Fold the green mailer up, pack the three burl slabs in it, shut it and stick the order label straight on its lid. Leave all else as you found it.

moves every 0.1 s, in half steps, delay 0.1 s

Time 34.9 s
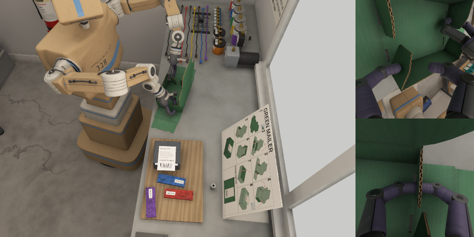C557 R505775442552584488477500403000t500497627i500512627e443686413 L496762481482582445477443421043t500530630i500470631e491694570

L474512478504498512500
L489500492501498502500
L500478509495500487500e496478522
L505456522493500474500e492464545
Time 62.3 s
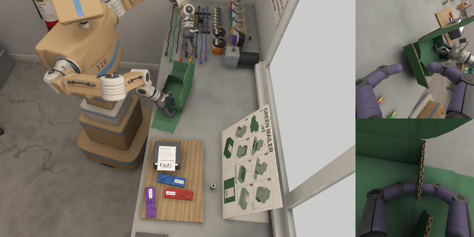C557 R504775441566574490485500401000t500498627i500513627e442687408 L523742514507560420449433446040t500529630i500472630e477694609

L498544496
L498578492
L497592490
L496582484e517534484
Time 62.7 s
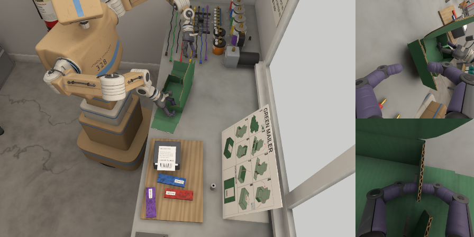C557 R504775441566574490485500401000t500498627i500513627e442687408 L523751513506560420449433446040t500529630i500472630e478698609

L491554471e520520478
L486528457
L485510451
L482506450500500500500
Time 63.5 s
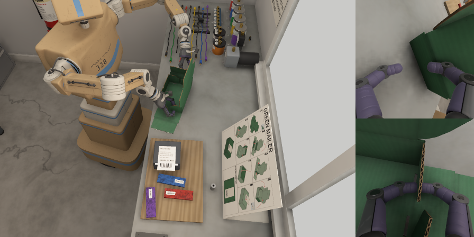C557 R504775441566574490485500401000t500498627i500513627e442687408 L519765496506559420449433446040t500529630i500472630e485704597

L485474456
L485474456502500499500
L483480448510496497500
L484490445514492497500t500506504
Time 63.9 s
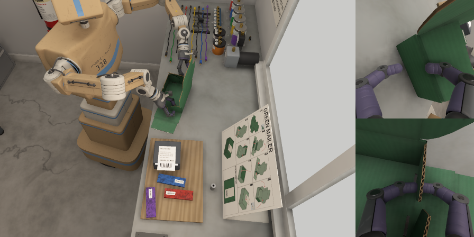C557 R504775441566574490485500401000t500498627i500514627e442687408 L516760489506558419449432447034t500522625i500472630e487702592

L486498457512494496500t500510507
Lt500515511
R496518509501496502500 Lt500519513
Lt500522514
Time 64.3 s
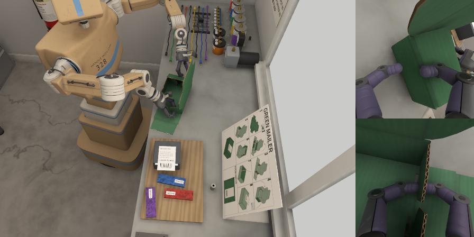C557 R504775440566574490485500401000t500499626i500515627e442687407 L515759485509562422450436442028t500516620i500472630e488700589

Lt500525515
Lt500525515
Lt500525514
Lt500512506
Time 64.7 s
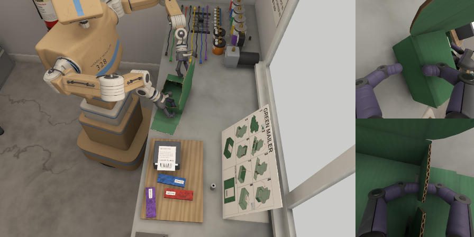C557 R504775440566574491486500401000t500500626i500515627e442687407 L515759484508562422449435443040t500528629i500472630e488700589

Lt500500501
Lt500492499i500505499
Lt500489497
L498498501t500490496
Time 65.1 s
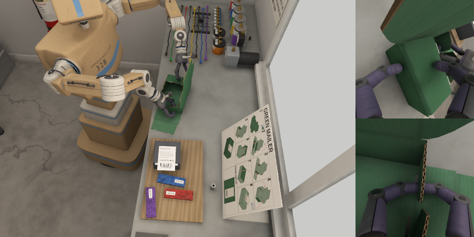C557 R504775440566575491486500401000t500500626i500515627e442687408 L515760482509563423450436442049t500538634i500473630e489700587

Li500505499
hold
Lt500498499i500505499
Lt500498499
hold
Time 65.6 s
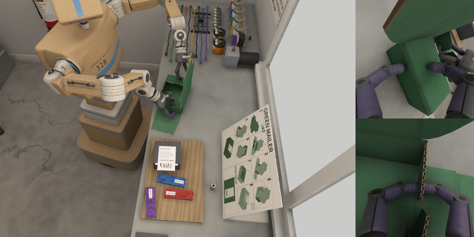C557 R504775440566575491486500401000t500500626i500515627e442687408 L515760483509563423450436441040t500531631i500475630e489700587

Li500505498
hold
L498498496502500499500i500504499
R496518505 L504500486510494493500t500499500i500501500
R495518503 L510502476518486483500t500501502i500498501
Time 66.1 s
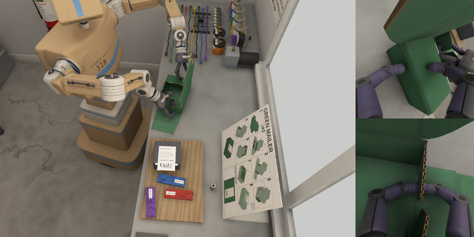C557 R504775440566575490486500401000t500500626i500515627e442687408 L515760483510564424450437441038t500531630i500477629e489699586

L506500474521484480500t500504505i500496501
L499498478522484481500t500502504i500502501
L496500484518488483500t500501501i500502501e503470451
L496502488515490485500t500499498i500500501e501476456
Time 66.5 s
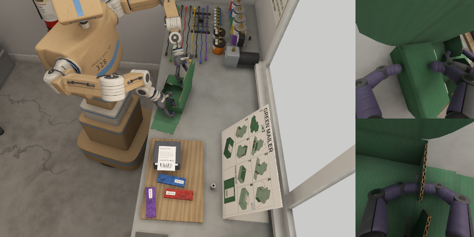C557 R504775440566575490486500401000t500499626i500515627e442687408 L516760481525571435450452428046t500534634i500471629e490694578

L496510488524484485500t500497497i500505500e499468430
L499516489534476484500i500506499
L499518494537472485500
L500514496534474484500
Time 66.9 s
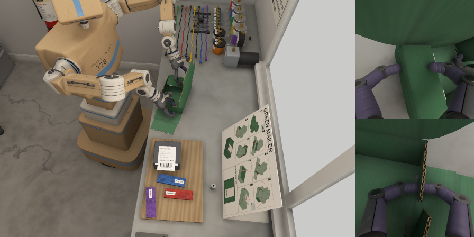C557 R504775440566575490486500401000t500499626i500515627e442687408 L517762480539578451455470416045t500531631i500470630e489688565

L498512501531478486500i500506499
L499510503526480486500
L501510506521482489500t500496499i500509498
R495518503502498504500 L500508509517484489500t500495499i500509498
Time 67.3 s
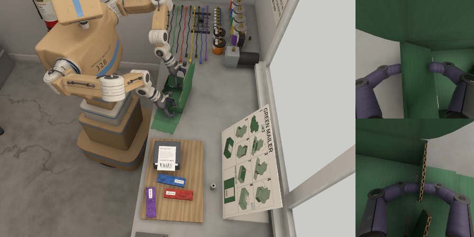C557 R504775440566575491486500401000t500499626i500515627e442687408 L517765481553581475467493406041t500531630i500473629e485684545

L500508509512490489500t500494499i500509498
L500506509503496489500t500494499i500508498
L503506510487510493500t500494498i500508497
L502504512474520498500t500494498i500509497
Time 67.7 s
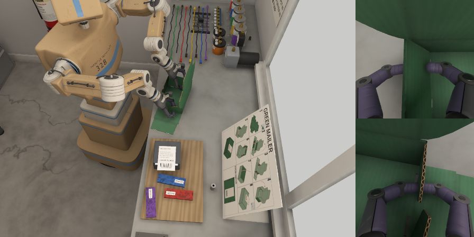C557 R504775440565575491486500401000t500499626i500515627e442687408 L518767482561578485473502404029t500526630i500480628e483685540

L499502512486508496500t500494498i500509497
L496500509507490492500t500493499i500508498
L496498500514488492500t500492497i500507499
Lt500491497i500508498
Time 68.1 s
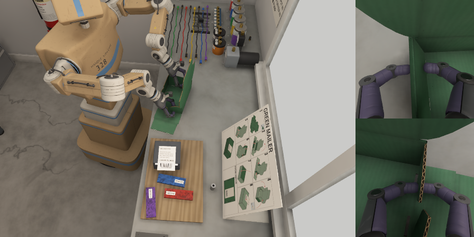C557 R504775440565575491486500401000t500499626i500515627e442687407 L518768484563575478470497405018t500521629i500487626e484686543

Lt500492497i500511497
L498498501t500493497i500512495
Lt500492497i500514494
Lt500491496i500515493
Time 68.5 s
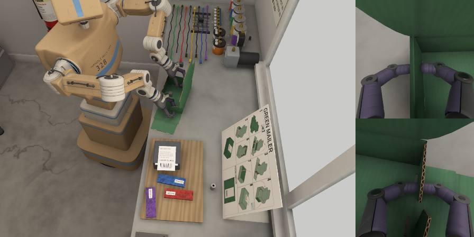C557 R504775440565575491486500401000t500499626i500515627e442687408 L518768484564574481472500404012t500517629i500488627e483686540

Lt500490495i500516492
Lt500489495i500517491
Li500517490
Lt500489494i500518490
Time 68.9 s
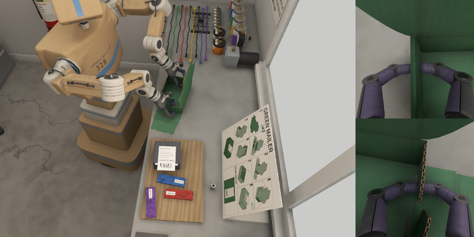C557 R504775440565575491486500401000t500499626i500515627e442687408 L518768485564574481472500404010t500516629i500489628e483685540

Li500519488
L499498498497500499500
L499498498492506502500
L499496498486514503500
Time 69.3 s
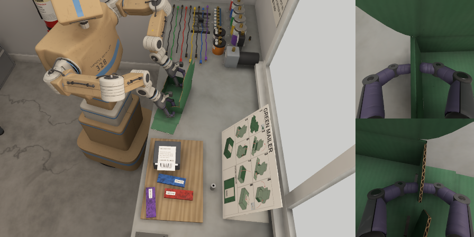C557 R504775440565575491486500401000t500499626i500515627e442687408 L518768485564574480471499404010t500515630i500489628e484685542

L499494498481518506500
L498494496481518506500t500488493i500519488
L498494496481518506500
L497492495478518505500
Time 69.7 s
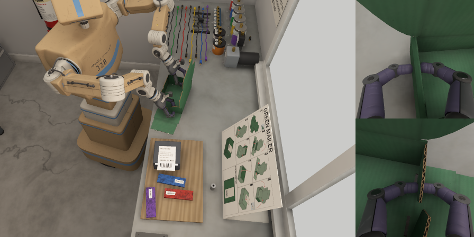C557 R504775440565575491486500401000t500499626i500515627e442687407 L518767484558573465461487409009t500515630i500490627e488687556

L497492495478518505500
L497490495480518504500
L497492495486512503500t500488491i500517491
L497494495492506502500
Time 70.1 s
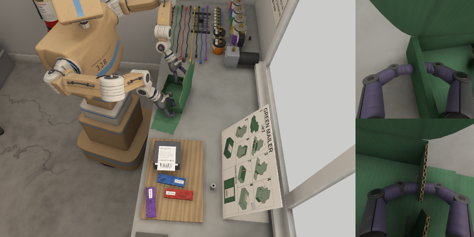C557 R504775440565575491486500401000t500499626i500515627e442687407 L518766484551570450452475416009t500516631i500490626e490690567

hold
hold
L495502496508490498500i500515494
L495506496519482492500t500490492i500513495
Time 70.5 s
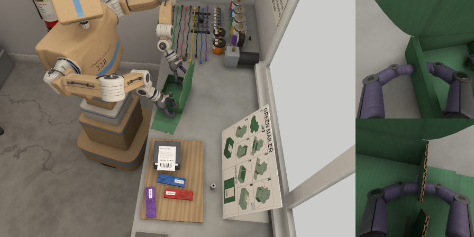C557 R504775440565575491486500401000t500499626i500515627e442687407 L518766484550569447450473418009t500516631i500490626e490691570

L496506493524476489500t500491493i500511496
L496508493522476490500t500492494i500510497e480482391
L497510495522474490500t500494495i500509497e472490390
L497514495522476490500t500495496e470506394
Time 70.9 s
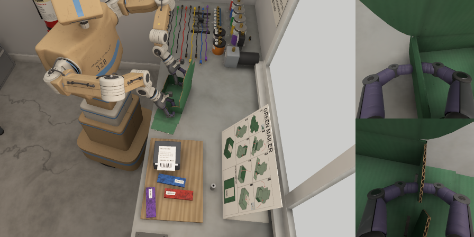C557 R504775440565575491486500401000t500499626i500515627e442687408 L518768485560572465462488408008t500515630i500490627e488687552

L498518496514484488500t500496498i500508497e478518426
L496520497504494486500t500497499e488522457
L497518499499498489500e497524477
L497516499t500498500e501520488
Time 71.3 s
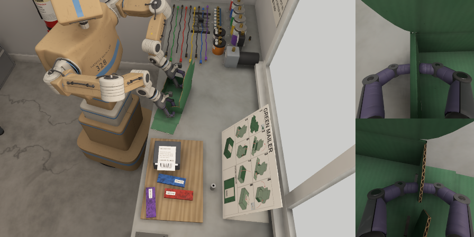C557 R504775440565575491486500401000t500499626i500515627e442687408 L518770485569569480472500404008t500514628i500489628e483688538

L497516499498500496500e500516487
L496520497499500494500i500509496e497518490
L496522497t500497498i500508497
L499524498
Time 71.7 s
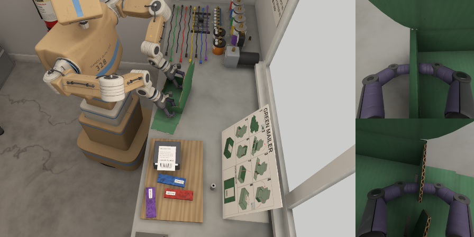C557 R504775440565575491486500401000t500499626i500515627e442687408 L518771485571567480472500404007t500512628i500489628e483690536

L499522498t500498499
Lt500499500i500508497
L499518498
hold
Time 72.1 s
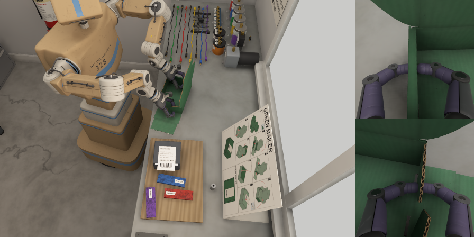C557 R504775440565575491486500401000t500499626i500515627e442687407 L518772485570568480473500404006t500511627i500489629e483690537

hold
R497512504503504505500t500506496i500485494 L499514498
R497506504502510508500t500502499i500494499
R500500504502514508500t500499500i500501500
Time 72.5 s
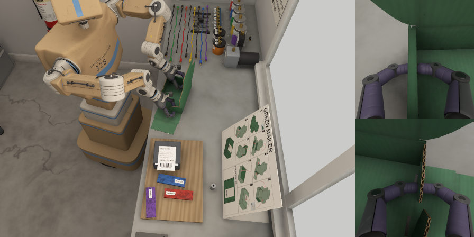C557 R504775440563577489483500401000t500499627i500514627e442687409 L518772484570569480473500404006t500511627i500488629e483690537

R500494504502516508500t500497500i500503500
R500488504502516508500t500494501i500505500
R502482504503512505500t500490501i500502501
R498480513515496494500t500484502i500509502 L500512500
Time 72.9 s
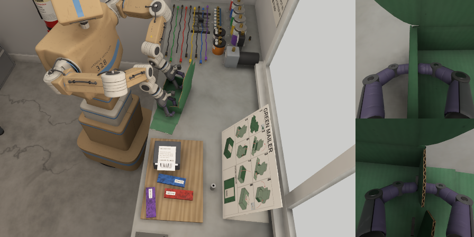C557 R504774441557580485474500404007t500495627i500518627e443686412 L518772484570569480472500404006t500511627i500489629e483690537

R494480523528480485500t500481502i500516504 Lt500497499i500510496
R495482528535470481500t500485502i500518504 L500514500497500490500
R498484530537466480500i500516503
R507488535538466482500i500510502
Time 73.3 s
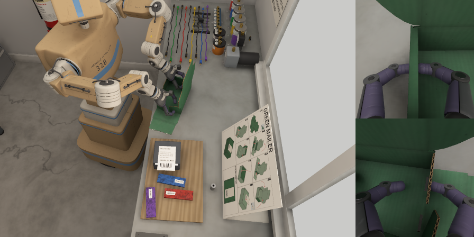C557 R504770446566575508488521403043t500475629i500535632e439687401 L518772484570568480472500404005t500511628i500490629e483690537

R517492536536468483500
R529496532528474485500t500499500i500500501e483546464
R534498525518484488500i500497500e499534489
R525498516508492493500i500494500e505520502
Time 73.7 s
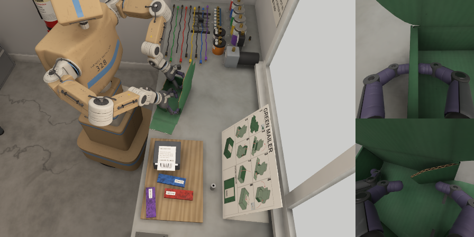C557 R509769453569563536510541409053t500473630i500542633e432696387 L518772484570568480472500404005t500511628i500489629e483690537

R508496507i500494499
R488480499499500507500i500494500
R475462491498504517500t500504500i500489498
R470448478496508527500i500494500
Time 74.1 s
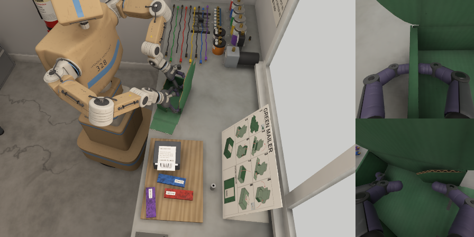C557 R508765453566565538509543410044t500473630i500534632e431694387 L518772484570568480472500404005t500511628i500490629e483690537

R468440463496510534500t500505499i500493499
R463434452499510544500t500501499i500497499
R453440446504506550500t500497500i500498499
R439466458517500552500t500494501i500500499
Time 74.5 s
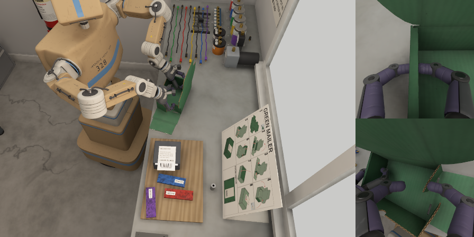C557 R500754444548580535492543410035t500476629i500528631e426681386 L518772484570568480472500404005t500511628i500490629e483690537

R430494476530496547500
R440522494529496537500i500501500
R459540504520496525500
R483548514511498517500t500499500
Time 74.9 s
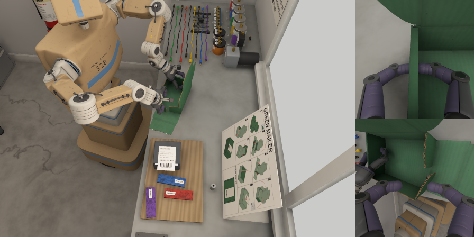C557 R489755442528582550483555418041t500471630i500528631e422683381 L518772484570568480472500404005t500511628i500490629e483690537

R502546521
R518536533503500505500
R526526540502500508500
R523518547504500512500
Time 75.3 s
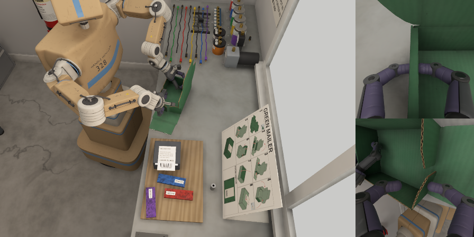C557 R491764447522582554479557421042t500471630i500529631e426689383 L518772484570568480472500404005t500511628i500490629e483690537

R513514550503500514500
R499510553504500516500
R489506551504500516500
R489502533504500512500
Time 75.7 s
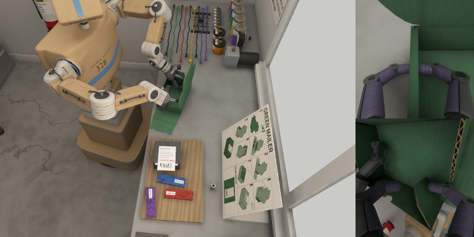C557 R492767457513582556473557422042t500471630i500529631e434692391 L518772484570568480472500404005t500511628i500490629e483690537

R495498512501500502500
R503480489498500488500
R507464476494500476500
R508450468494500476500i500500499e471462475
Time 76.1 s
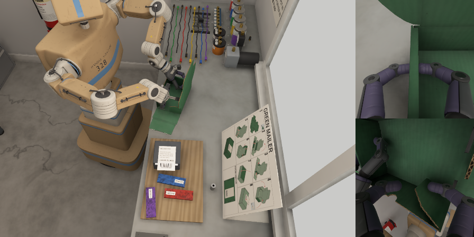C557 R492765458514582556475558422042t500470630i500529631e435692393 L518772484570568480472500404005t500511628i500490629e483690537

R509446466494502481500t500506500e472460481
R508446459493504490500i500499500e477466487
R503450451490510499500i500500501e479468491
R492470431481524506500t500502500
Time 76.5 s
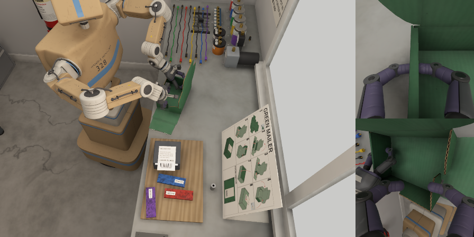C557 R494755450525582551479556420037t500476630i500529630e429685388 L518772484570568480472500404005t500511628i500490629e483690537

R478498414470538512500t500502500
R472514402462546514500i500500499
R472518402462546514500t500499499i500496498
R473518403462546514500t500503498i500488496
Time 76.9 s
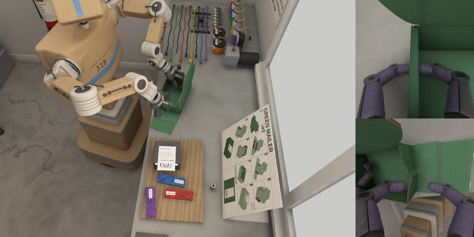C557 R489756428528593522450534420034t500477630i500528630e423676386 L518772484570568480472500404005t500511628i500490629e483690537

R473524408462546514500t500502500i500495500
R476546422468538513500i500496501
R484562445475528509500t500498501i500499501e527516520
R491546471487516505500t500504498i500489496
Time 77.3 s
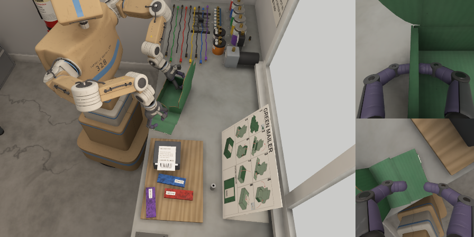C557 R485763412523597497430514430026t500479630i500522630e425675388 L518772484570568480472500404005t500511628i500490629e483690537

Rt500500499i500496499
R498500501t500507497i500489496
Rt500499502i500504503
R498502501
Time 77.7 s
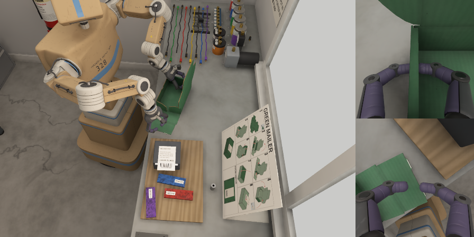C557 R484767410522597492426511433014t500483628i500513627e427677390 L518772484570568480472500404005t500511628i500490629e483690537

R496520502500502500500
R493538504500504500500
R494542506t500499500
R498530508500502500500
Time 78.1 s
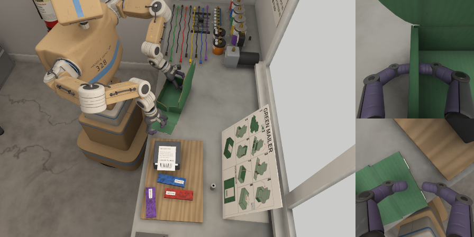C557 R483773410521597491425510435023t500480630i500520631e429681389 L518772484570568480472500404005t500511628i500490629e483690537

R502516512
R504504516
R503502519
R503502519
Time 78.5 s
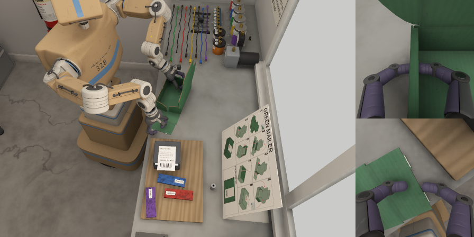C557 R484775412521597491425510435023t500480629i500519630e431682391 L518772484570568479472500404005t500511628i500490629e483690537

R503502514t500499501
R501502511500500500500
R501500511t500499501
R503496510t500500501i500500501
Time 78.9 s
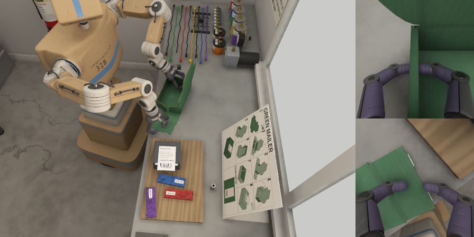C557 R485775413521597490424510435025t500480630i500522630e431682392 L518772484570568480472500404005t500511628i500490629e483690537

R504492512t500503499i500496499
R504488512t500505498i500491497
R503476510t500507496i500486493
R501464511t500506497i500483492
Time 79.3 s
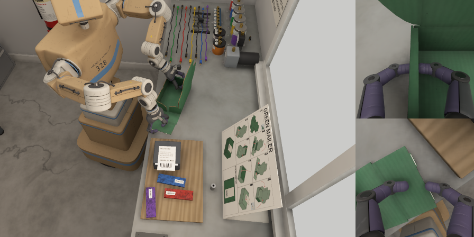C557 R485773413521597490424510435024t500484628i500525632e431681393 L518772484570568480472500404005t500511628i500490629e483690537

R502458517i500484492
R503458523t500501500i500486494
R506460528t500492504i500498501
R506468528502498499500t500485504i500505502
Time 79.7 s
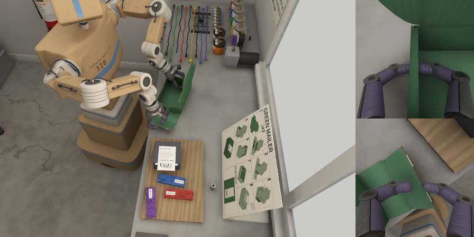C557 R485766415521597490424510435016t500488627i500521629e430677394 L518772484570568479472500404005t500511628i500490629e483690537

R500488509503484496500t500482504i500512502
R494508485506468494500i500511499
R489526472506464494500i500506499
R489536479506470494500t500498500i500501499e478522460
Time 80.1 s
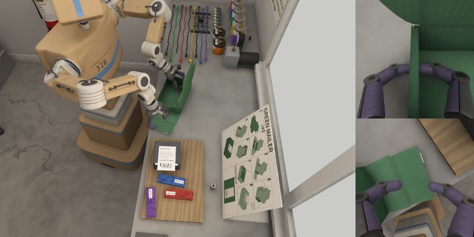C557 R486765415524597496435513425046t500469631i500532631e428676391 L518772484570568480472500404005t500512628i500490629e483690537

R490542490504476495500t500500499
R493540499503480496500
R501528518502486499500
R510508535502492499500t500497502i500502503
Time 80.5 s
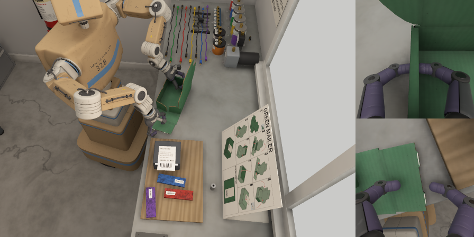C557 R484774414527596503450517415046t500469631i500531630e425682385 L518772484570568480472500404005t500512628i500490629e483690537

R515496544503486494500i500504504
R516492542504476486500i500504505
R519492544507464480500
R525492546506462478500t500502497i500492501
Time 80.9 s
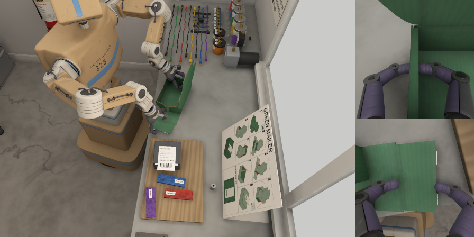C557 R486773420531595507461520410062t500466633i500544632e426682386 L518772484570568480472500404005t500511628i500490629e483690537

R527496547500476484500t500502497i500483499
R528498551493492490500t500504498i500483501
R523490551477504499500t500502501i500476500
R515480544464512506500t500505500i500470496
